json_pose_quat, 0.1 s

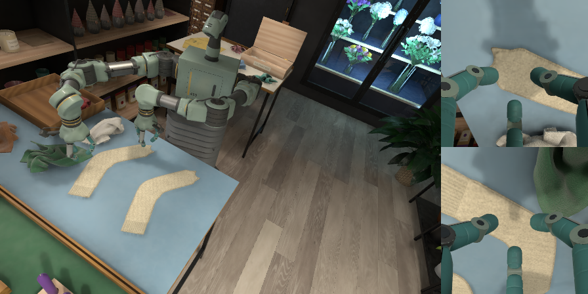R 552 -368 100, -1 0 -100, -99 -11 1, 40, tips 0 -28 147, 24 14 147, -24 14 147. L 369 -179 86, 0 0 -100, 100 6 0, 40, tips 0 28 147, 24 -14 147, -24 -14 147. Base. Camera 1153 143 857, -75 1 -66, -18 96 21
{"right": {"position": [0.552, -0.368, 0.100], "rotation": [0.001, 0.746, -0.666, -0.004], "gripper": 0.040, "thumb": [0.000, -0.028, 0.147], "index": [0.024, 0.014, 0.147], "middle": [-0.024, 0.014, 0.147]}, "left": {"position": [0.369, -0.179, 0.086], "rotation": [0.000, -0.684, -0.730, 0.000], "gripper": 0.040, "thumb": [0.000, 0.028, 0.147], "index": [0.024, -0.014, 0.147], "middle": [-0.024, -0.014, 0.147]}, "base": [0.000, 0.000, 0.000]}

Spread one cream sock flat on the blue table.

{"right": {"position": [0.581, -0.342, 0.083], "rotation": [0.001, 0.800, -0.600, 0.000], "index": [0.025, 0.014, 0.147]}, "left": {"position": [0.368, -0.178, 0.074], "gripper": 0.039}}
